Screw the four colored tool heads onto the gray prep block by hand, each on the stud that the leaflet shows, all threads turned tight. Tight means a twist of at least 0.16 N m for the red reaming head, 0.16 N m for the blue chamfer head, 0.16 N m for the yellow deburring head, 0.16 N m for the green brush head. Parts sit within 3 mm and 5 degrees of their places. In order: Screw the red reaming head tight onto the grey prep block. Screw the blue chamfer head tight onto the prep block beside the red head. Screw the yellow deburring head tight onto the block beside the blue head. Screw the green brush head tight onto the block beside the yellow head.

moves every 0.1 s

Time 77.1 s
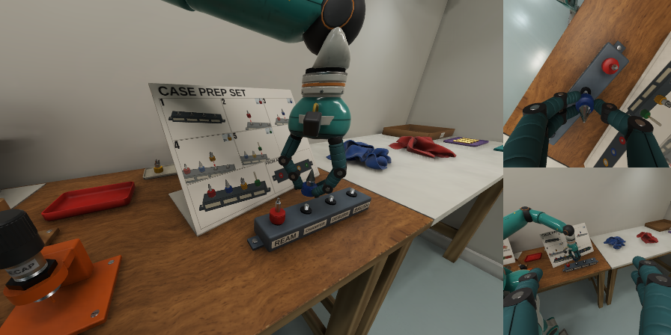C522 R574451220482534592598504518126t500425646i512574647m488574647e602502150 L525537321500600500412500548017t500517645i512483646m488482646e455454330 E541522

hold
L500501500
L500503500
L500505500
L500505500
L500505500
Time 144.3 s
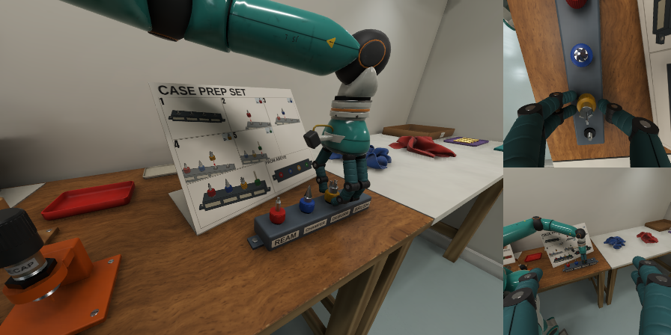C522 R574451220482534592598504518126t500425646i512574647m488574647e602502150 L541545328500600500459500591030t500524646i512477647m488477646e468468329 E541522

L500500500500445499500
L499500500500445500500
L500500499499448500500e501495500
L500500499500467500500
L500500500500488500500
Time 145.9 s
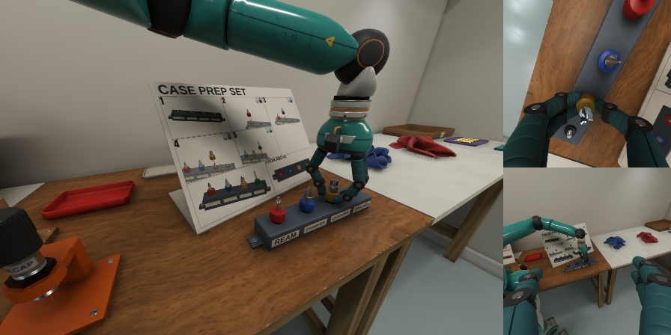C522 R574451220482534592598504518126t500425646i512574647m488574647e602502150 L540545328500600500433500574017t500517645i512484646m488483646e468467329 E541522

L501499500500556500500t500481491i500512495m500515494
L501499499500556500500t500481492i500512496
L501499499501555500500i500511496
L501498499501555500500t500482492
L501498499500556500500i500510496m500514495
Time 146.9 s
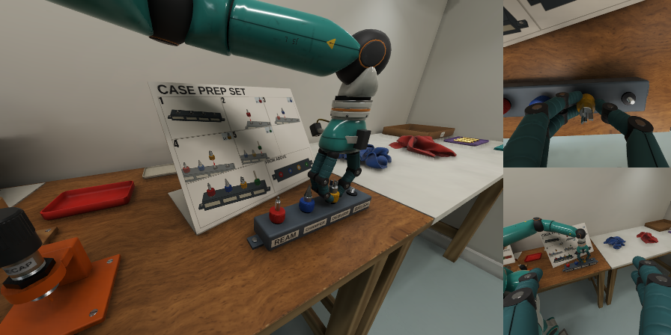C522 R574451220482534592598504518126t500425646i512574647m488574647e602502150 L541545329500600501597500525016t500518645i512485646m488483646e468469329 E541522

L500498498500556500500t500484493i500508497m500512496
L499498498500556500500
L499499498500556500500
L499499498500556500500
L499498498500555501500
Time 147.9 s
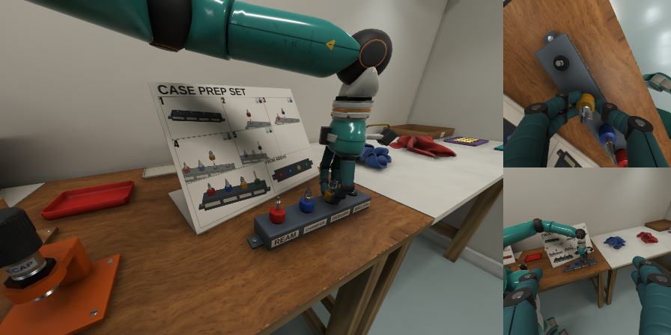C522 R574451220482534592598504518126t500425646i512574647m488574647e602502150 L541546328500600500476500403016t500517645i512485646m488483646e468471329 E541522

L498498500500556500500
L499498501500556501500
L499498501500556501500
L499498501501556500500
L499498501500551500500
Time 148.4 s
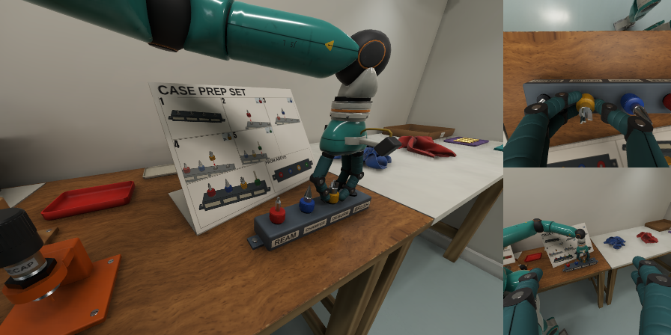C522 R574451220482534592598504518126t500425646i512574647m488574647e602502150 L540546328500600500404500471016t500517645i512485646m488483646e467471329 E541522

L500498501500533500500
hold
hold
hold
L500498501500498500500t500493498i500504499m500506498
L500498501500493500500t500500501i500501500m500501500
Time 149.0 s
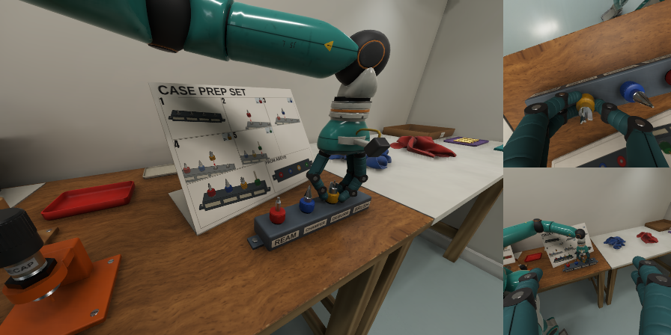C522 R574451220482534592598504518126t500425646i512574647m488574647e602502150 L540546328500600500401500489017t500517645i512484646m488483647e467472329 E541522

L500498501500476500500t500501500i500499500m500499500
L500499500500458500500t500502500i500497500m500497500
L500500500500450500500t500503499i500496500m500496500
L500501500500449500500t500504499i500495500m500496500
L500501499500449500500i500496500e501496500
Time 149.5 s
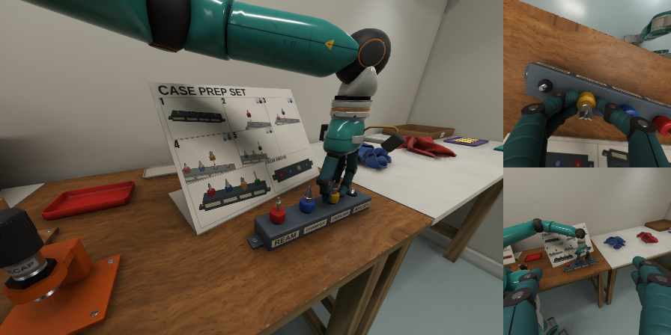C522 R574451220482534592598504518126t500425646i512574647m488574647e602502150 L540545328500600500432500427026t500522646i512480647m488478647e467472329 E541522

L500500499500449500500
L501499500500449500500
L500500500500449499500
L500500500500450499500
L500500500499449500500
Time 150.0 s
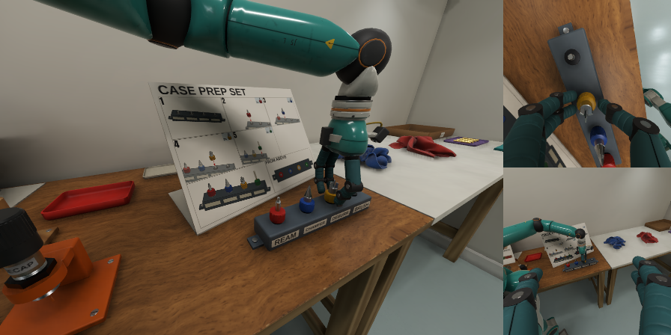C522 R574451220482534592598504518126t500425646i512574647m488574647e602502150 L541545328500600501520500402029t500524645i512477647m488477647e468470329 E541522

L501500500499449500500
L501500500500450500500
L500500500500449500500
L500500500500448500500e501496500
L500500501500449500500
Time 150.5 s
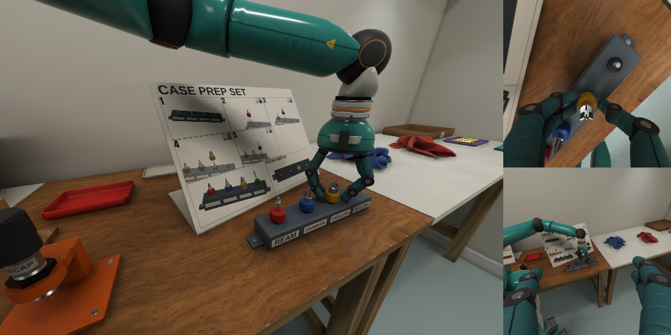C522 R574451220482534592598504518126t500425646i512574647m488574647e602502150 L541545328500600500591500459029t500524645i512477647m488477647e468470329 E541522

L500499501500449500500
L500499501500449500500
L500500500500449500500
L500500500500450500500
L500500500500453499500
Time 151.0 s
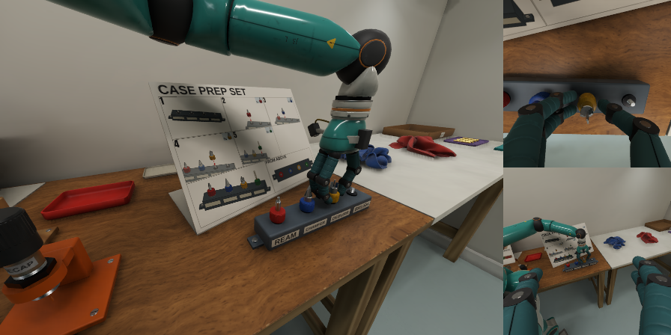C522 R574451220482534592598504518126t500425646i512574647m488574647e602502150 L541545328500600500587500550029t500524645i512477647m488477647e468469329 E541522

L500499500500470499500
L500500500500489500500
hold
hold
L499500501500501500500t500496500i500504500m500505500
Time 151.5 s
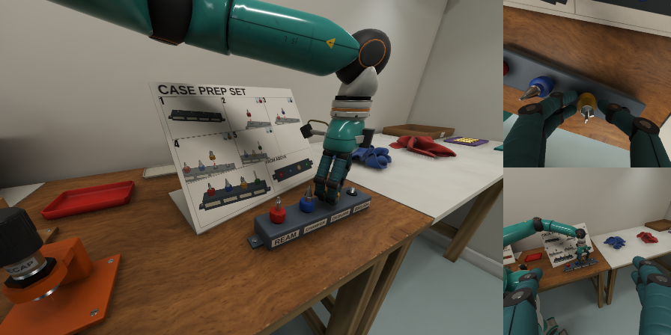C522 R574451220482534592598504518126t500425646i512574647m488574647e602502150 L541545328500600500570500571029t500524645i512477647m488477647e468469329 E541522

L499500501500503500500i500505500m500506500
L499500501500504500500t500495500i500505500
L500499500500508500500t500495500i500505500m500506500
L500500500500522500500t500501500i500505500m500501500
L500500500500537500500i500505500
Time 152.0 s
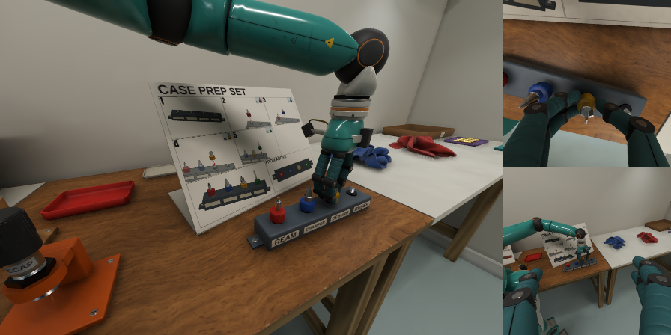C522 R574451220482534592598504518126t500425646i512574647m488574647e602502150 L541545329500600500582500558020t500520646i512484647m488482647e468469329 E541522

L501500500500545500500i500502500
L501500500501546500500t500486495i500508497m500511496
L501500500501546500500t500474489i500517492m500520492e502498499
L501500500500547500500t500474488i500520491m500521491
L500499499500546500500t500478490i500517492m500519492
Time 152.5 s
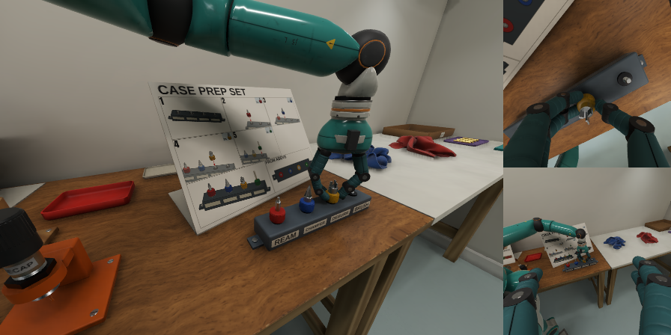C522 R574451220482534592598504518126t500425646i512574647m488574647e602502150 L541546329500600500597500477015t500518645i512486646m488484647e468470329 E541522

L500499499500545500500i500516493
L500499499500535500500
L500499499500524500500
L499499499501520500500
L499499499501518500500
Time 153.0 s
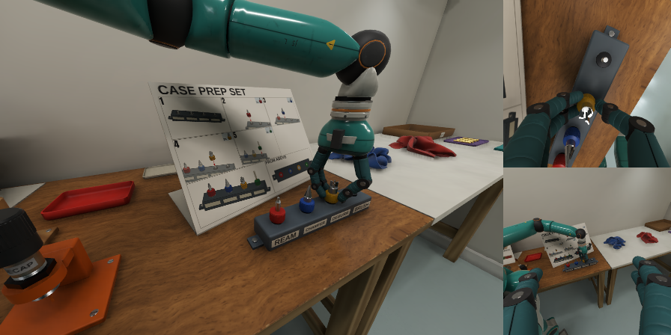C522 R574451220482534592598504518126t500425646i512574647m488574647e602502150 L541546328501600500567500426015t500518645i512486646m488484647e468471329 E541522

L499499499500518501500t500477489i500517492m500520491
L499499500500518501500t500474487i500520491m500523490
L499499499500518500500t500471485i500522489m500525488
L499499499500518500500t500470484i500523489m500526488
L499499499500519500500
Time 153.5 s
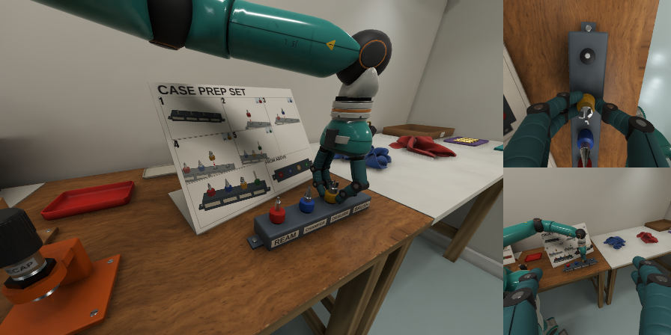C522 R574451220482534592598504518126t500425646i512574647m488574647e602502150 L541546328500600500538500408015t500518645i512487646m488484646e468471329 E541522

L499499500500518500500
L499498500500518500500
L499498500500518500500
L499499500500519500500
L499499500500519501500
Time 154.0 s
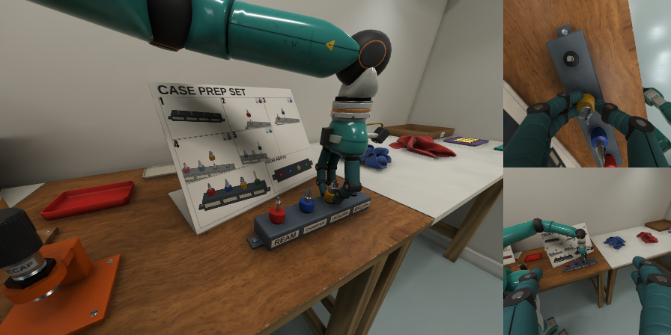C522 R574451220482534592598504518126t500425646i512574647m488574647e602502150 L541546328501600500505500400015t500517645i512487646m488484647e468471329 E541522

L499498500500518501500
L499498500500518500500
L499499500500518500500
L499498500500518500500
L499498500500518500500
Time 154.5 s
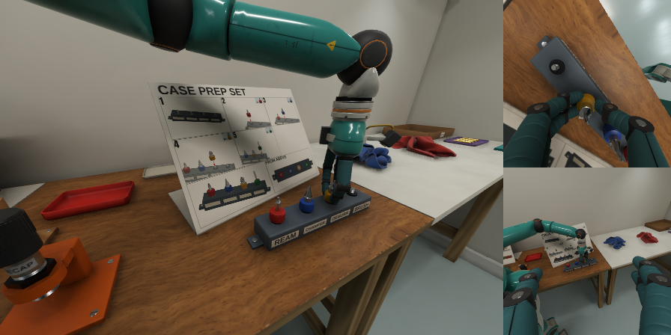C522 R574451220482534592598504518126t500425646i512574647m488574647e602502150 L541546328500600500471500404015t500517645i512487646m488484647e468472329 E541522

L499499500500518500500
L499498500501518500500
L499498500501518500500
L499498500500519500500
L499498500500518500500
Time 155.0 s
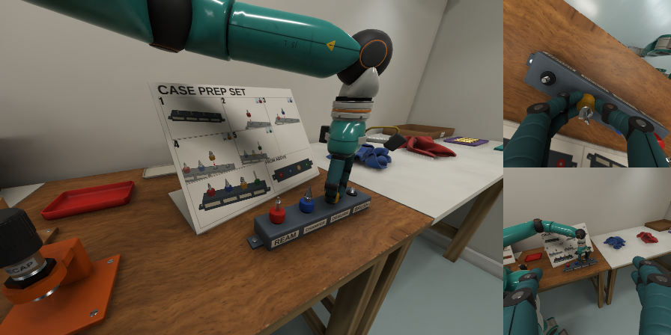C522 R574451220482534592598504518126t500425646i512574647m488574647e602502150 L541546328500600500440500420015t500517645i512487646m488484647e468472329 E541522

L499498500500513500500
L500500500500497500500
hold
hold
hold
hold
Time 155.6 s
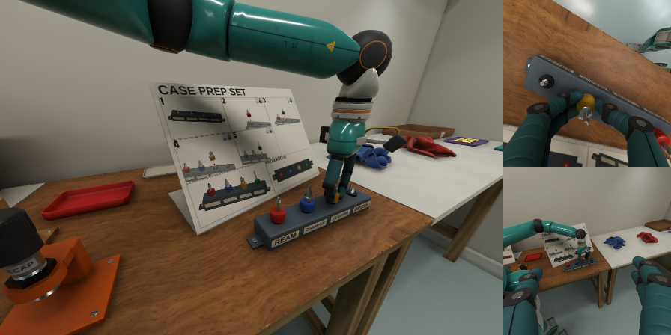C522 R574451220482534592598504518126t500425646i512574647m488574647e602502150 L541546328500600500437500422015t500517645i512487646m488484647e468472329 E541522

L500499500500502500500t500474487i500520491m500524489
L500499500500505500500t500479490i500515493m500520491
L500499500500510500500
L500499500500514500500t500476488i500518492m500522490
L500500500500517500500t500473486i500521490m500524488
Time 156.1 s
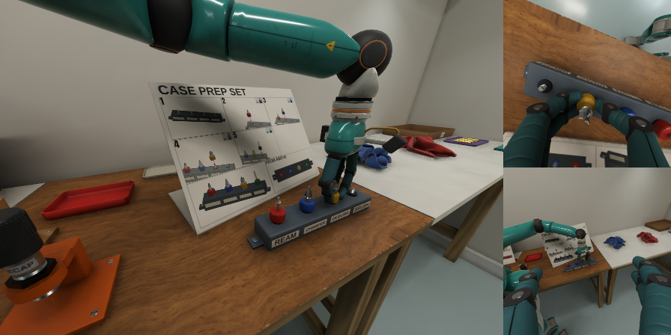C522 R574451220482534592598504518126t500425646i512574647m488574647e602502150 L541546328500600500426500433015t500518645i512486646m488484646e468472329 E541522

L500500500500497500500t500472485i500522489m500525488
hold
Li500522490
Li500521491
hold
Lt500478490i500516494m500519492
L500499500t500492497i500506498m500507498
L500498500t500501500i500499500m500499500
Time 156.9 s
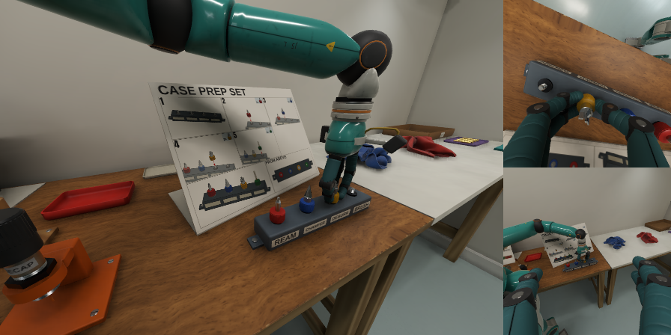C522 R574451220482534592598504518126t500425646i512574647m488574647e602502150 L541546328500600500430500429016t500518645i512486646m488484647e468472329 E541522

L500498500t500502500i500498500m500498500
L500495500t500503500i500497500m500497500
L499481500500498500500t500503499i500497499m500497499
L499465501500493500500t500511500i500487499m500489499
L497451503502480497500t500508501i500487500m500490500
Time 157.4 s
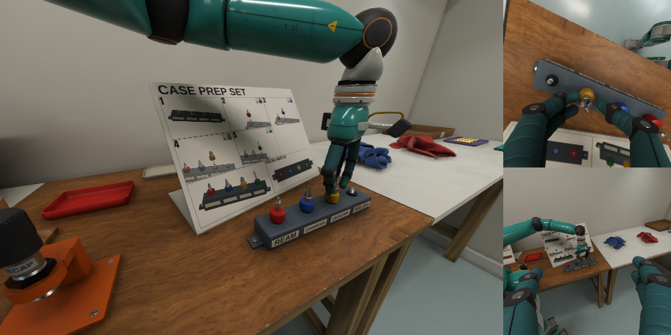C522 R574451220482534592598504518126t500425646i512574647m488574647e602502150 L541538328500600500433500426028t500524645i512480646m488478646e467468329 E541522

L493444507504468493500i500491500
L488441513505463488500m500497500
L482445520507462484500i500499500
L478450527508461480500
L475453532508460478500
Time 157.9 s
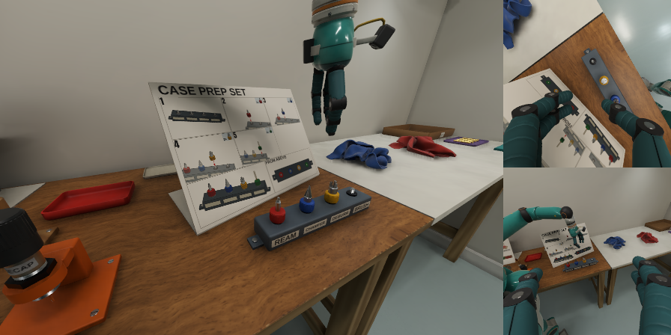C522 R574451220482534592598504518126t500425646i512574647m488574647e602502150 L534508337520596518495519402041t500530646i512471646m488471646e448453332 E541522

L472457534506461476500e448483496
L471459536505460475500e450485493
L468464538503459474500
L467467539501459473500
L465471540497458473500
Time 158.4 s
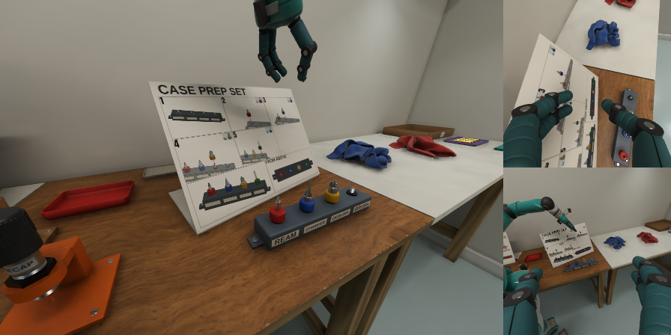C522 R574451220482534592598504518126t500425646i512574647m488574647e602502150 L518486358537580548571510430041t500530646i512471646m488471646e422447328 E541522

L463475540493457473500
L462481539490457473500
L460489537488457474500
L458497535486457475500
L458505532484457476500e486499493
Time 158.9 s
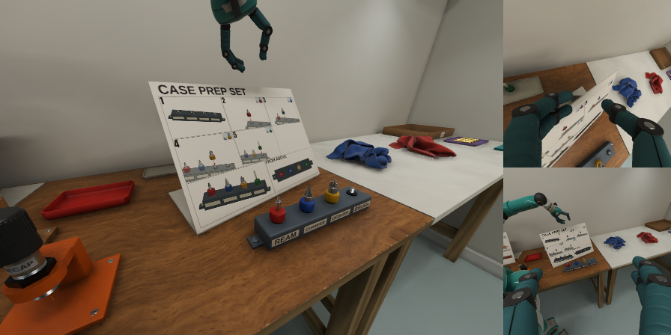C522 R574451220482534592598504518126t500425646i512574647m488574647e602502150 L496478379529574561592461504041t500530646i512471646m488471646e409447323 E541522

L459513528482457477500
L460519524481458479500
L461525521480457481500
L464526518480456482500
L467529515480455483500
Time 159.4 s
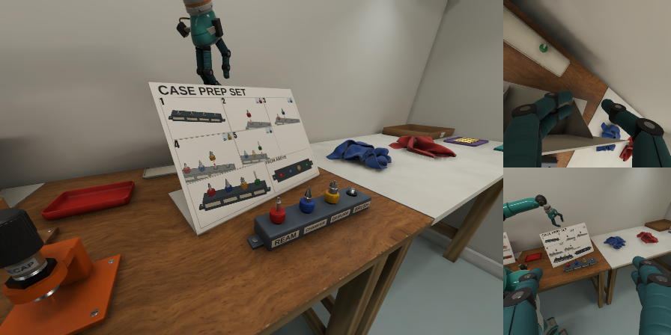C522 R574451220482534592598504518126t500425646i512574647m488574647e602502150 L474489391513586549537450578041t500530646i512471646m488471646e405449322 E541522

L468531514480455485500
L469532512481455487500
L470533511481454489500
L471534510482452491500e514509509
L472535510483452493500e516510509
